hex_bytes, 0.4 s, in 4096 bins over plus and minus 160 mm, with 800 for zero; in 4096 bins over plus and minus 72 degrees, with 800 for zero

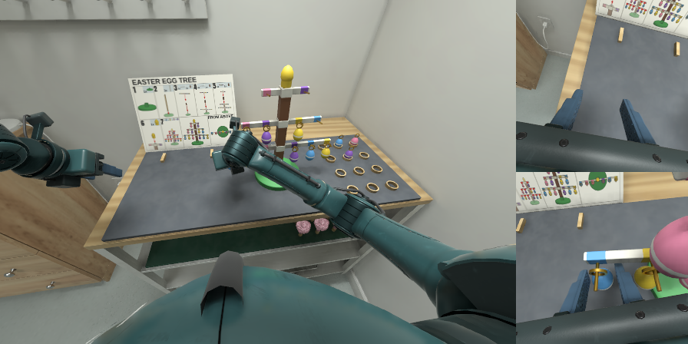R -88 369 424, -24 73 64, 94 1 35, 38. L -399 314 314, -8 82 56, 99 0 14, 56. Base. Camera 1340, 0 70 72, 100 0 0

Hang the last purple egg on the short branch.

63E82D637800800800A7B8008008008008008007DB800800800
